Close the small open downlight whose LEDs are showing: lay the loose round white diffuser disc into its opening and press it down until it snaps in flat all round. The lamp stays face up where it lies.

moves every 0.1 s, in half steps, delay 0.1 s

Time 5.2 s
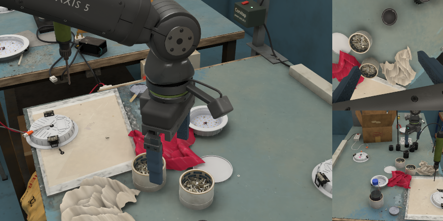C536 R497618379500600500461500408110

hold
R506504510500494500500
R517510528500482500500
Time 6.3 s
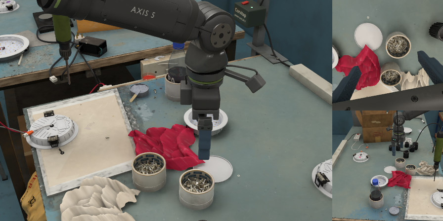C536 R516632410500600500501500400110

R536560559500472500500
R524560540500474500500
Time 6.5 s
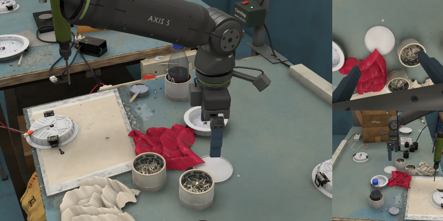C536 R520638417500600499511499401110

R514550522501478499500
R505536509501486499500
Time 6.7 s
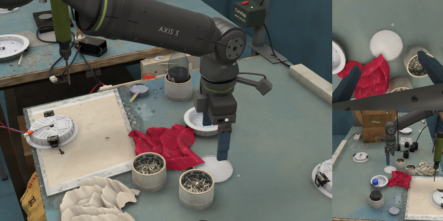C536 R522644420500600500520500402110

R501520501
R500508500500498500500
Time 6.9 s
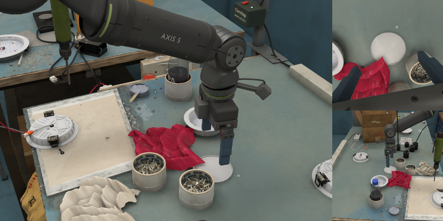C536 R522646420500600500522500403110

hold
hold
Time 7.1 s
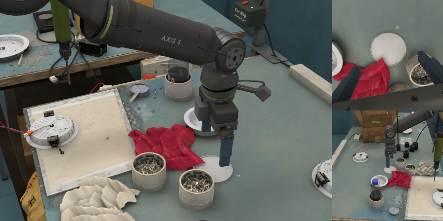C536 R522647420500600500523500403110

R499512499500500500494
R500526497
R500540497
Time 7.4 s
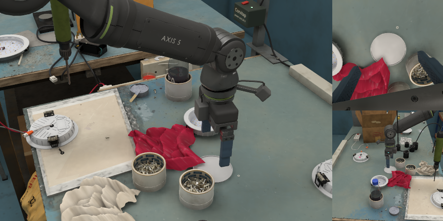C536 R522647420500600500523500403110

R500546497
R499546499
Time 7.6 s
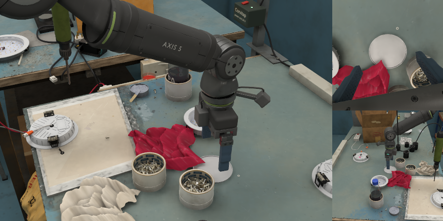C536 R522653420500600500523500403104

R499544499
R500536500
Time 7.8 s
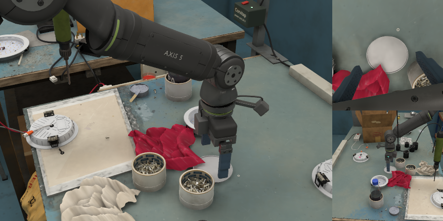C536 R522657419500600500523500403104

R500526500
R500516500
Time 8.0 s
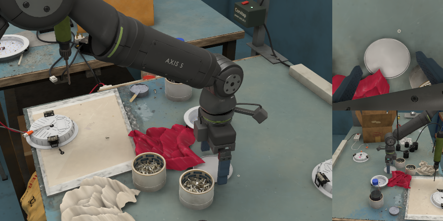C536 R522661419500600500523500403104

hold
hold
